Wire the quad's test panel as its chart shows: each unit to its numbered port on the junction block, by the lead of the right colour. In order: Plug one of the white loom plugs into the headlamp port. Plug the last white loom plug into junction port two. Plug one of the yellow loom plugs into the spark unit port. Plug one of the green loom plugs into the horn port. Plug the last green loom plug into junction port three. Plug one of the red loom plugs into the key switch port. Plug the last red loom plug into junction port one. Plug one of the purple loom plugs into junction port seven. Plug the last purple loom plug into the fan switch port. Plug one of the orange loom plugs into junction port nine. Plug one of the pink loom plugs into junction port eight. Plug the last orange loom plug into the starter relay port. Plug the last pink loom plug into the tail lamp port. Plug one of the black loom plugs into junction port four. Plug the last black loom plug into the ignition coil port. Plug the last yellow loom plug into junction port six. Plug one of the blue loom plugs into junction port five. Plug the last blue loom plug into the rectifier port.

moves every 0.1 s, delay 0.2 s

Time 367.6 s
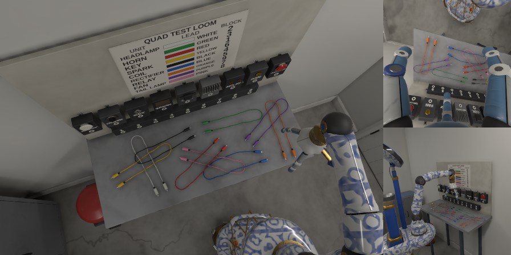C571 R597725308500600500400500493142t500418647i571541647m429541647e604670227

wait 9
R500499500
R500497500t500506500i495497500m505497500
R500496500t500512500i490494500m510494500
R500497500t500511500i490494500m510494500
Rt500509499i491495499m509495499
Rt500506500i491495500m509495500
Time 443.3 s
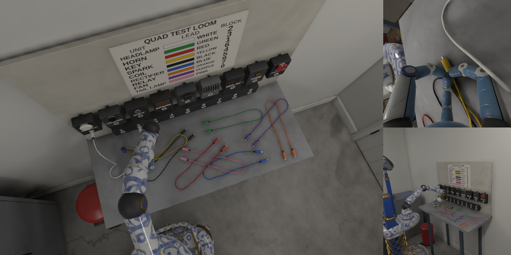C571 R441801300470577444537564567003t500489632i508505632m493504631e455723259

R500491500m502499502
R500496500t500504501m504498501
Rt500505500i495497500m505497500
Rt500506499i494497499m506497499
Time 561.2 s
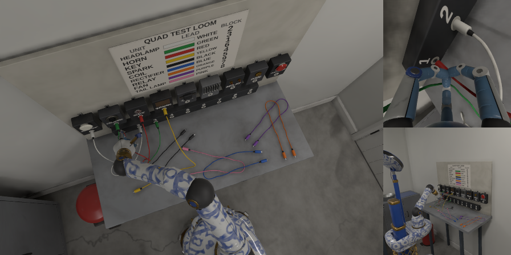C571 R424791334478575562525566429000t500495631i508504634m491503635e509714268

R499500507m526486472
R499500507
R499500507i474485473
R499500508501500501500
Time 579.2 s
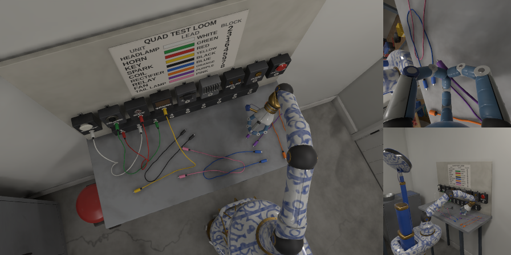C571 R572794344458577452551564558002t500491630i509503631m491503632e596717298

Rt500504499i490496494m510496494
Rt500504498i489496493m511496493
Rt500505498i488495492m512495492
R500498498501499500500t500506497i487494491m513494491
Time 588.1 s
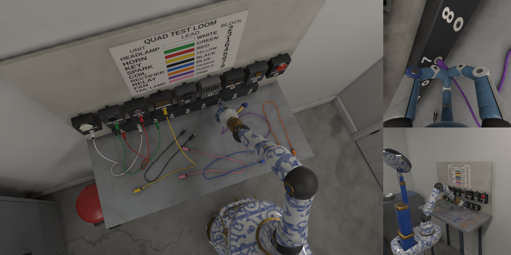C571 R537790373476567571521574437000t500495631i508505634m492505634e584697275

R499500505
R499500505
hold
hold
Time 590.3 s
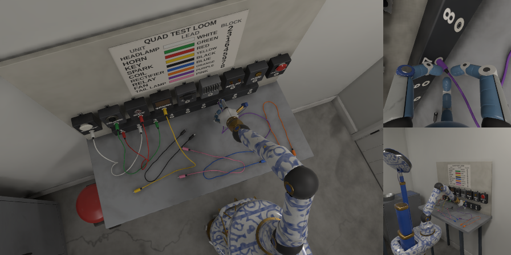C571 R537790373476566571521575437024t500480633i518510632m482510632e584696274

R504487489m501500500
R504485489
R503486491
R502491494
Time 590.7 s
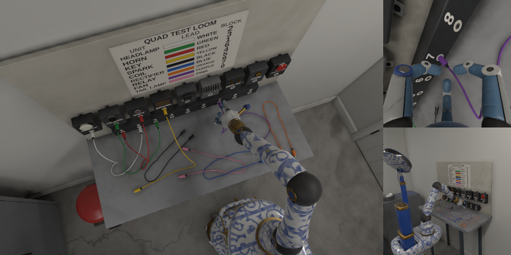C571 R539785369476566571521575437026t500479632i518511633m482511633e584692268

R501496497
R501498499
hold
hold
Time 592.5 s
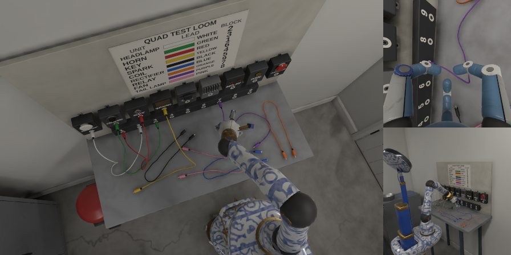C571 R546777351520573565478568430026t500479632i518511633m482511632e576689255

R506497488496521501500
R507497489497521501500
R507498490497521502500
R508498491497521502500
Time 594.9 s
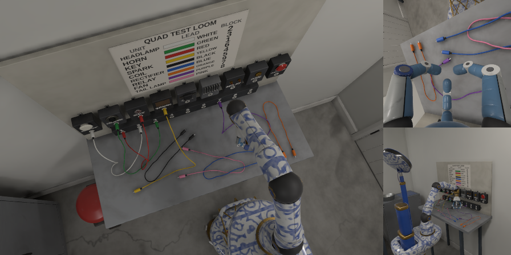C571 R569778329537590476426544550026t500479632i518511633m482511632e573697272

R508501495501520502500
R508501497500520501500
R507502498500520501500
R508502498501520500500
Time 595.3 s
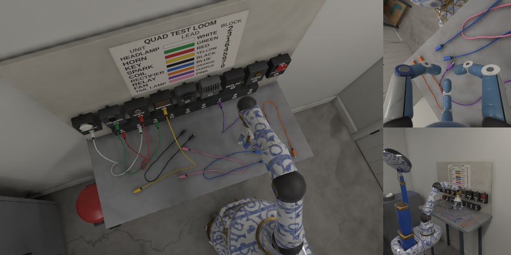C571 R572778327526591467444542571026t500479632i518511633m482511632e575697273

R508502498500520500500
R508502500500520500500
R508503502500520500500
R508503502499520500500
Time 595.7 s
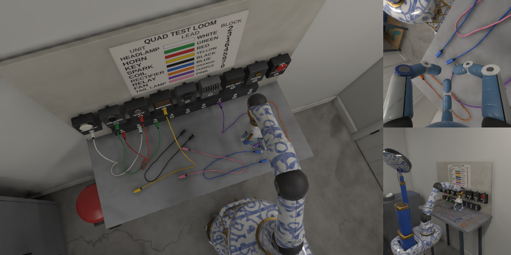C571 R575780327515591461468542585026t500479632i518511633m482511632e578697275

R508503502498521500500
R508504504498520500500
R509504504498520500500
R509505505497520501500
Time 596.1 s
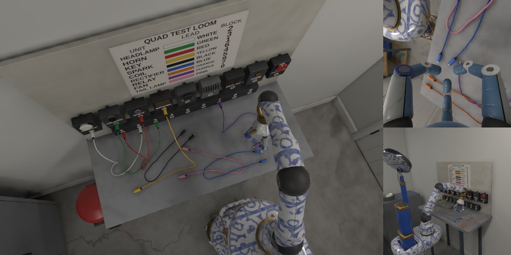C571 R578781328502590456496544590026t500479632i518511633m482511632e580699278

R509506506497520501500
R509506507496520501500
R509506507496519501500
R509507508496519502500
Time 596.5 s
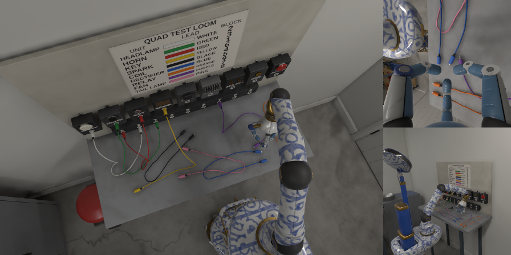C571 R582784330487587453523549584026t500479632i518511633m482511632e583702283

R510508508496520502500
R510508509495520503500
R510508509495519504500
R510508509496519504500
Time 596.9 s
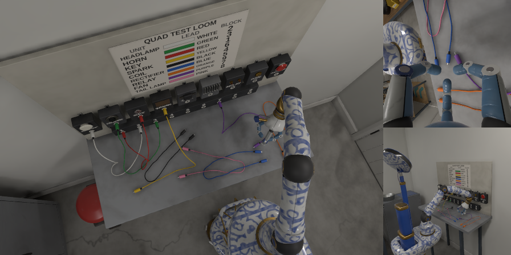C571 R585787334471583453545555570026t500479632i518511633m482511632e588707289

R510509509496519504500
R509517507496516504500
R507523506497512503500
R503518503499507502500
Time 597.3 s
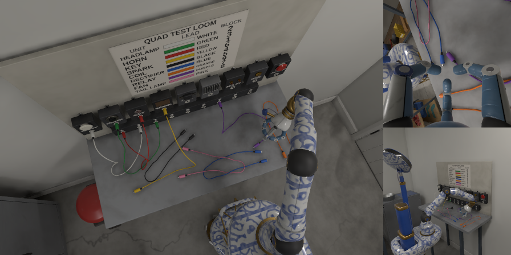C571 R589792338454578458558563552026t500479632i518511633m482511632e594712293

R500509501
R500503500
hold
hold
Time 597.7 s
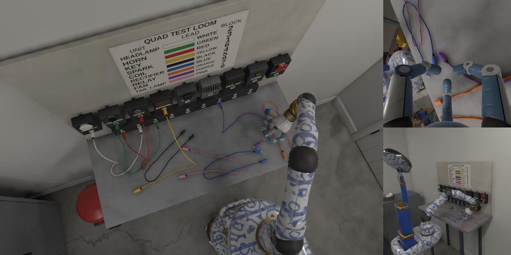C571 R590797339450577460560564548026t500479632i518511633m482511632e595714295

hold
R492501494500501500500
R485504488500502500500
R485507488500502499500
R488510491500502499500
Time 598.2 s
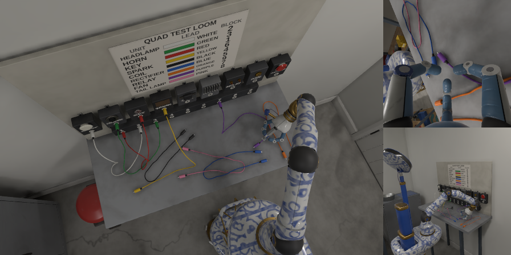C571 R587798337449577461560564547026t500479632i518511633m482511632e594712293

R493511495
R498511498e496504503
R500510500e497505504
R500508500e499504503
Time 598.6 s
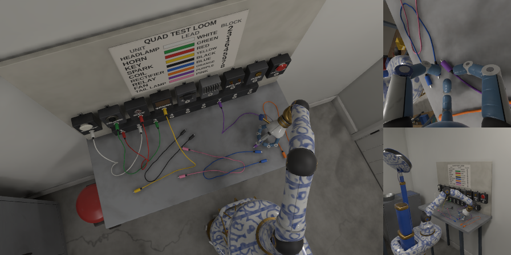C571 R583802334449577462562564546026t500479632i518511633m482511632e592711293

R501504500e500502502
hold
hold
hold
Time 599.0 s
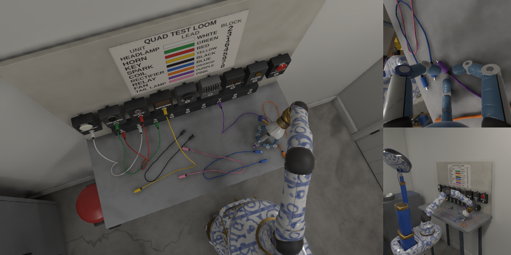C571 R583804334449577462562564546025t500479632i519509632m482509632e591712294

R499502499t500505501i495499501m504499501
R498502499
Rt500504500i495499500m504499500
Rt500505500i495499500m505498500
Ri495499500m505499500
Rt500504500i495499500m505499500
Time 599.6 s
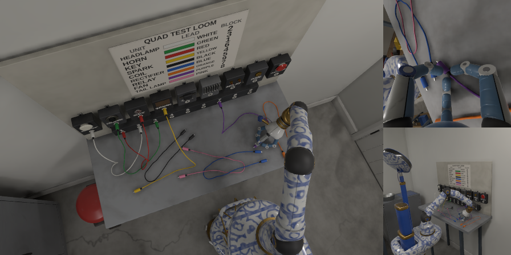C571 R583805334449577462562563546016t500484633i515507633m485507632e591712294

Rt500500499i495499500m505498500
R500500500t500499500i495498500m504498500
R500494500i495498500m500500499
R500485500t500504498i495498496m505498496
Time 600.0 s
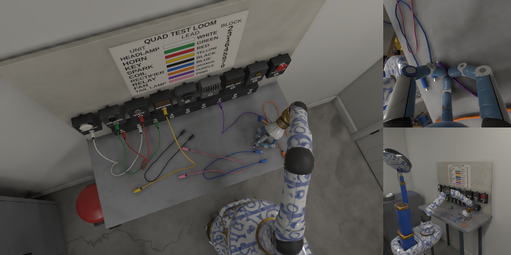C571 R583805334449577462562564546007t500487633i509505633m490505633e591712294

R500477500t500511493i487493487m514493488
R500475499t500517488i480489478m522488479
R500482499t500515488i478488476m524487477
R500491500t500513491i477489478
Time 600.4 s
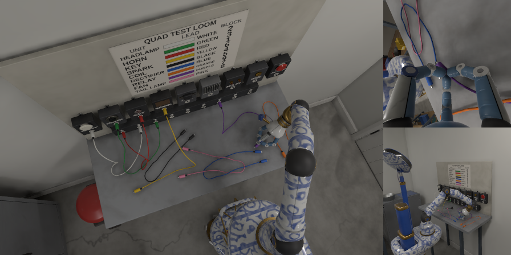C571 R583798334449577462562564546001t500492629i508502632m491503632e591708290

R500496501
Rt500513491i477489477
Ri476488477m524488477
hold
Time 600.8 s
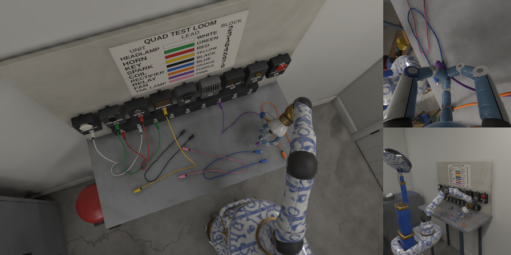C571 R583794334449577462562564546001t500493629i508503633m491503633e591708289

R500498499501499500500
R502490495503493500500t500514490i476488476m524488476
R503482491505487499500m524488475
R504477489507482498500
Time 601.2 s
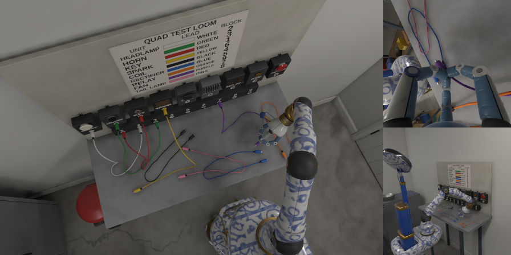C571 R583793333450578461561563548000t500493630i508503633m492503633e591706288

R505475487508480498500t500514489i475488475
R505475487508479499500
R505477487507479500500
R505480487507479501500
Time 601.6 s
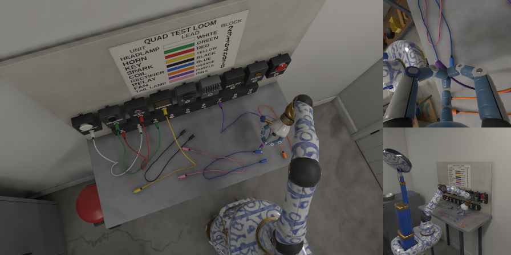C571 R585783328463583459546555569000t500493630i508503633m492503633e590699280

R505482487507479502500t500515489m524488475
R505484487506478503500
R505487487505478504500
R505490488505479504500
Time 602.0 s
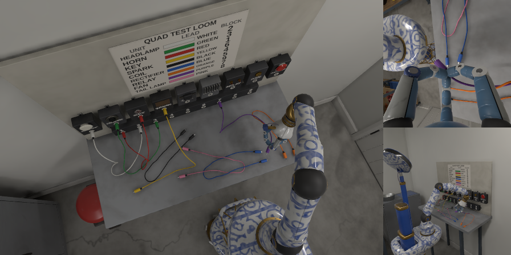C571 R588774322474587459520547586000t500493630i508503633m492503633e590694271

R506493489504479504500
R505495489503479505500
R505497490503479506500
R506500490502479506500
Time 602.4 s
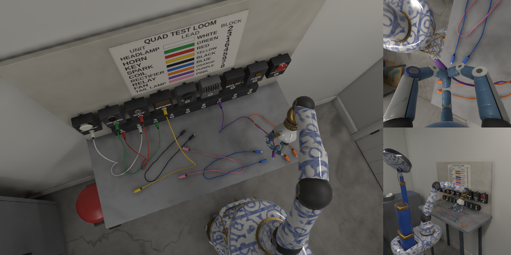C571 R591771317482589458487540591000t500493630i508503634m492503634e591691266

R506502491501478505500
R505503492500478505500
R505504492499479505500
R505505493499479505500
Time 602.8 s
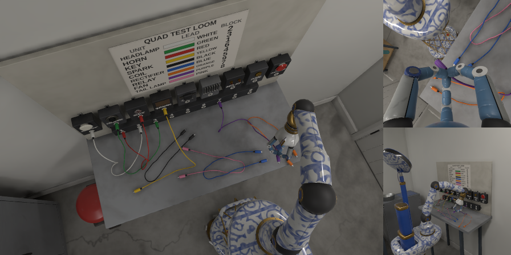C571 R593771313489589456455535582000t500493630i508503634m492503634e591690264

R504505494498478505500
R504505496497478505500
R504506497497479504500
R503506497497479503500
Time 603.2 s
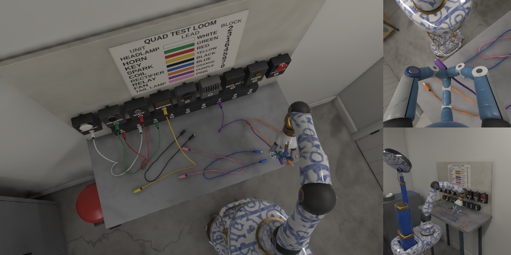C571 R595773310497587451428532562000t500493630i508503634m492503634e591690265

R503505498496478503500
R502504500495478503500
R502503501496479502500
R501502501496479501500
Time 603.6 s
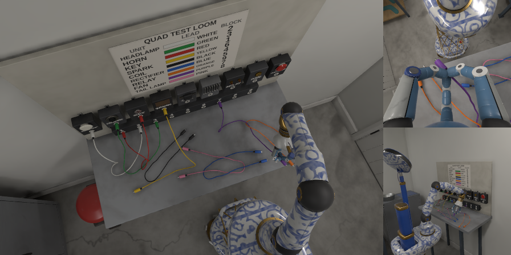C571 R597775309509584447410530533000t500493630i508503634m492503634e590692267

R501502502495478500500
R500501504495478500500
R500500505495479499500
R499499506495478499500
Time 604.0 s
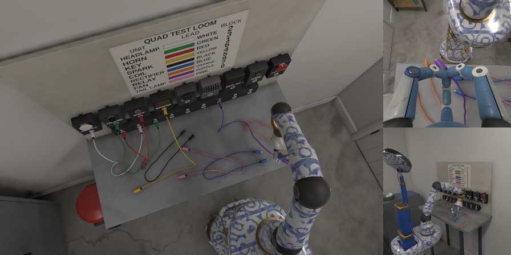C571 R598776310526581447405530499000t500493630i508503634m492503634e588693269

R498499507496478498500
R498498508496479498500
R498497509496478497500
R497497510496478497500
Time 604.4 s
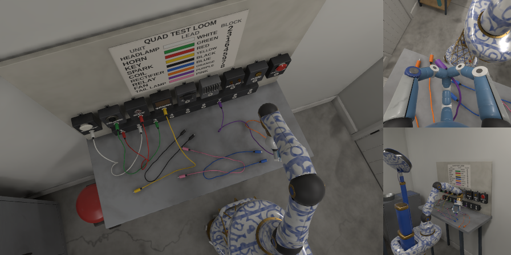C571 R598776313544577453411531467000t500493630i508503634m492503634e585693270

R496497510497478496500
R496497512497478496500
R496496513497478496500
R495496514498478495500
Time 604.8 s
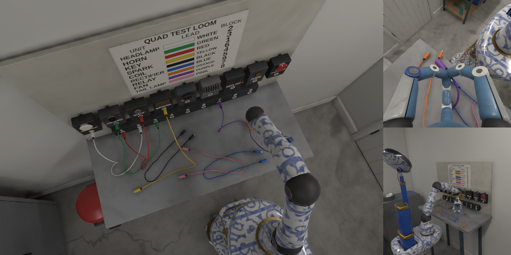C571 R597775318561572466429532437000t500494630i508503634m492503634e582694270

R495496515499478495500
R494496516499478495500
R494496517499478495500
R493496518500478495500
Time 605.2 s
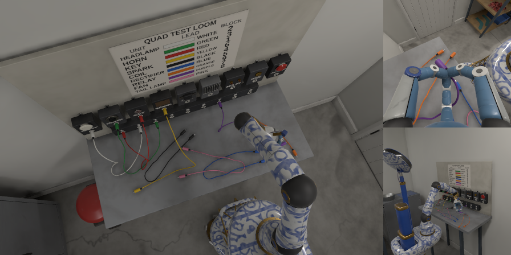C571 R596773325574566487456533417000t500494631i508503634m492503634e580693268

R494496519501479495500
R493495521501478495500
R492494522501478495500
R493493523502478495500
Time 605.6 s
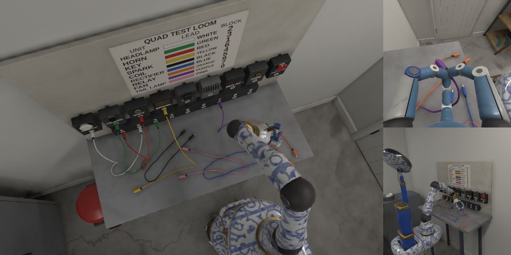C571 R593771334579560512487535407000t500494631i508503634m492503634e579692265

R493493524503478495500
R492493525503478496500
R492492526503478496500
R492491527503477496500
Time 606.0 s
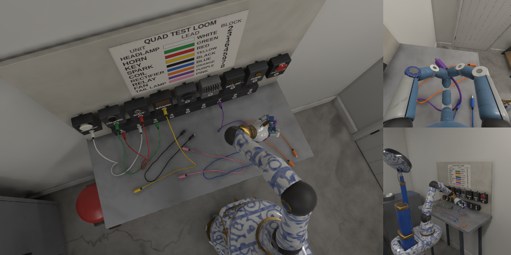C571 R589768345575553539521537410000t500494631i508503634m492503634e579690262

R492490528504477497500
R493490528505478497500t500515488i475487474m525487474
R493490529505478497500
R491490532504479498500
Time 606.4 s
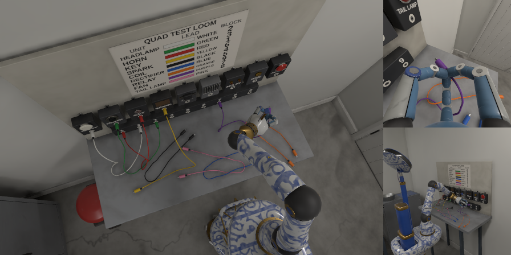C571 R585764358560547565552539424000t500494631i507503634m492503634e581689259

R491492534504481499500
R491497534503487499500
R491501531502493500500
R494502522
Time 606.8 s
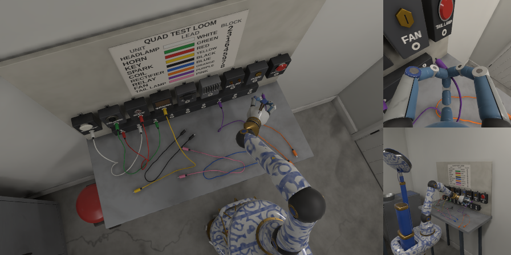C571 R580760373541541582572540444000t500494631i507503634m492503634e583690261

R498500511
R500499503
hold
hold
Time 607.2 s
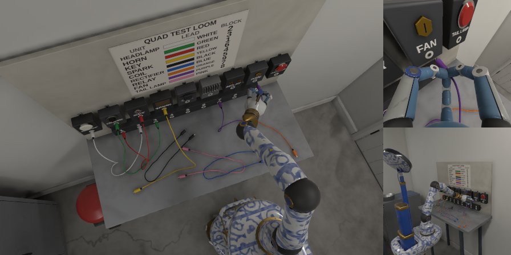C571 R577761381538540584574541447000t500494631i507504634m492503634e582692265

hold
R499500503499497500500
R497499507498494499500
R498498507498494499500
R498499506498496500500
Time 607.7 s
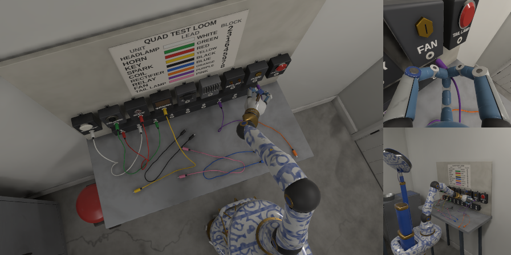C571 R577761382535541584576540449000t500494631i507504634m492503634e582692265

R499501505499498500500
R499502505
R499502504
R499501503
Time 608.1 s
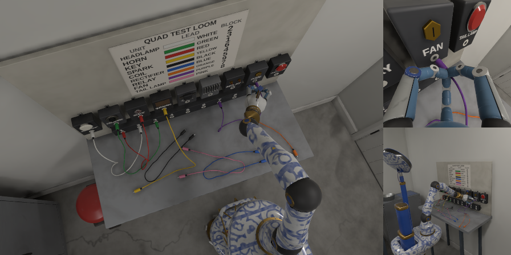C571 R576761384531542585579539452000t500494631i507504634m492503634e582692267

R499500503
R499500503
R499500503
hold
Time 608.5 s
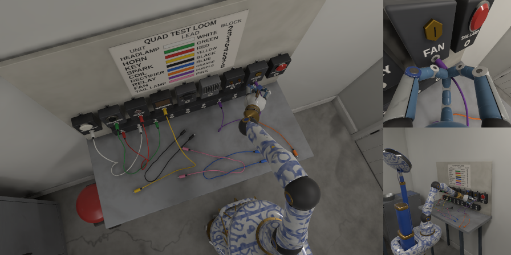C571 R575761385531542585579539452000t500494631i507504634m492503634e582692267

hold
R499500505
R498500507
R497500507
R497500507i475486474
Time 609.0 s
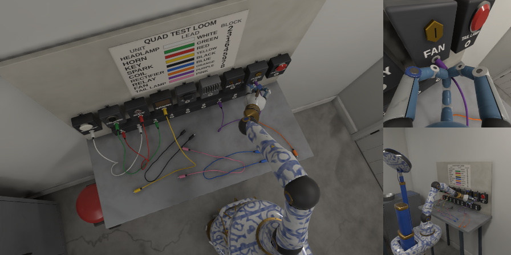C571 R575761386531542585579539452000t500494630i508504634m492504634e582693268

R497501507
R498501507
hold
R498501506
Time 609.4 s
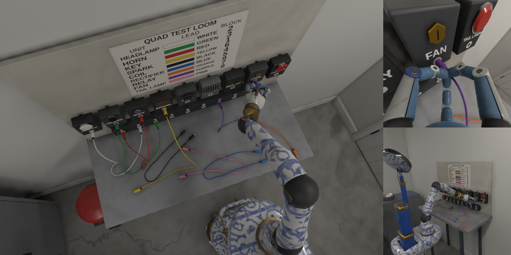C571 R575761387531542585579539452000t500494631i507504634m492504634e582693269

hold
R498501505
R499501503
R500501501
R501501500
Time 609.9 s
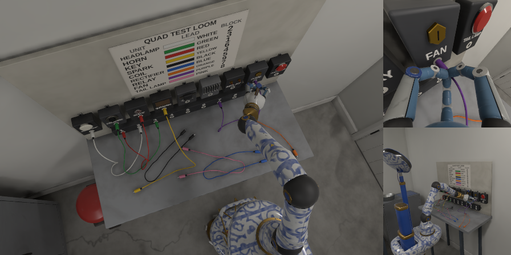C571 R575761387531542585579539452000t500494631i508504634m492504634e582693269

R501501500
Ri475486474
hold
hold
R500500500t500512489i478487477m523488477
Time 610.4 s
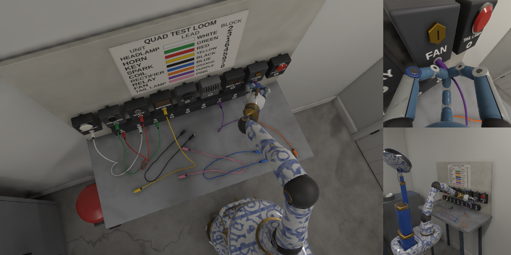C571 R575761387531542585579539452000t500494631i507504634m492503634e582693268

Rt500502496i489494488m511495488
R500500499t500489502i505503497m496504497
R501499498t500485503i511507499m490508499
R500498495i512509501m488509501
R499497493t500494501i508506502m491506502
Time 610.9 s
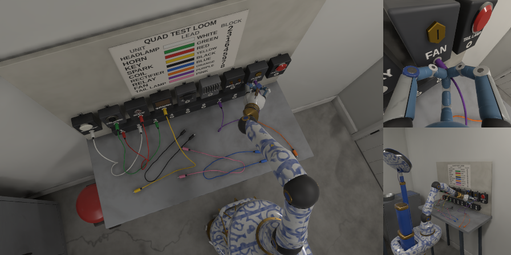C571 R575761386531542585579539452010t500485632i511505631m489506631e582693268

R496495489i503502501m497502501
R494493486t500500499
R493491485
R492491487
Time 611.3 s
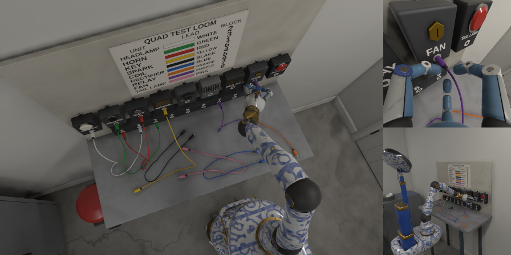C571 R573759382531542585579539452027t500479633i519511633m481511633e582691264

R494494491
hold
R500500499
hold
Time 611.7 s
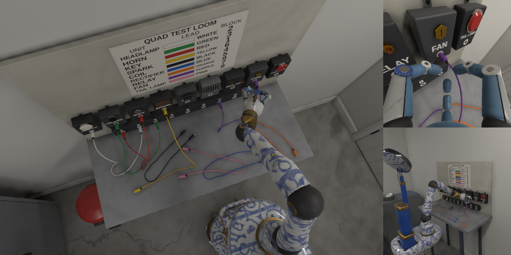C571 R571756378531542585579539452027t500479632i519511633m481511633e582689260

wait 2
R501499487497505498500
R503498473493510496500
R503497464491513496500
R504499461490515496500
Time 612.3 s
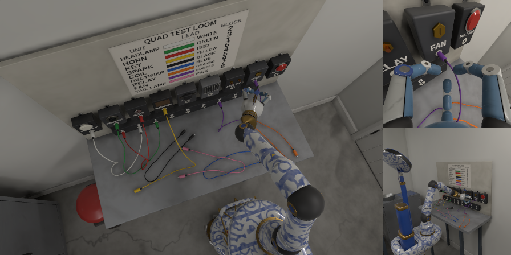C571 R572756374536544582577536447027t500479632i519511633m481511633e582688258

R505500461489516496500
R506500463488516497500
R507501466487516498500
R509502469488517499500
